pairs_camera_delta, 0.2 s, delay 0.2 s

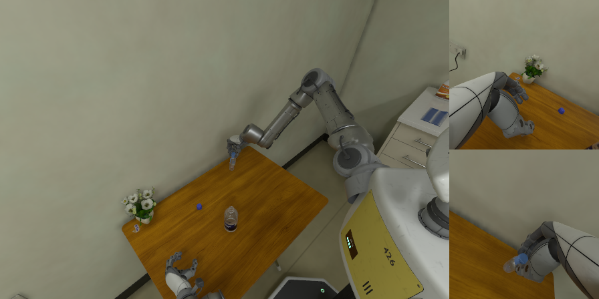R 50 26 1252, 0 74 67, -62 -52 58, 16, tips 15 32 134, 25 65 135, 7 63 136, -11 59 131. L -145 419 867, 23 -17 96, 96 18 -20, 46, tips 14 -20 134, 25 -81 135, 7 -82 135, -11 -44 71. Camera 1017, 0 -74 -67

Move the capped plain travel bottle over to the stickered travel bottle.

R: position x=+29 y=-11 z=+67 rotation rx=+0.3 ry=+4.6 rz=+4.2 grip=-15 thumb thumb_x=+0 thumb_y=+17 thumb_z=-5 index index_x=-1 index_y=-9 index_z=-3 middle middle_x=+0 middle_y=-6 middle_z=-3 ring ring_x=+0 ring_y=+1 ring_z=+0 | L: position x=+0 y=+0 z=+0 grip=+1 thumb thumb_x=+0 thumb_y=+0 thumb_z=+0 index index_x=+0 index_y=+0 index_z=+0 middle middle_x=+0 middle_y=-1 middle_z=+1 ring ring_x=+0 ring_y=+1 ring_z=+0
